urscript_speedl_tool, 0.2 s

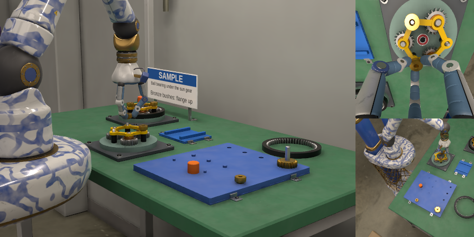R -145 306 1433, 0 100 0, -99 0 -13, 20, tips 0 -15 146, 17 10 146, -16 10 146. Base. Camera 1223, 0 22 98, 100 0 0

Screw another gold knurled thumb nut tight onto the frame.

speedl(in_tool([-0.048, 0.016, 0.026, 0.01, -0.01, -1.14]), a=5)
rq_move(246)
set_thumb([0.000, 0.000, 0.000])
set_index([0.000, 0.000, 0.000])
set_middle([0.000, 0.000, 0.000])
set_base([0.000, 0.000, 0.00])
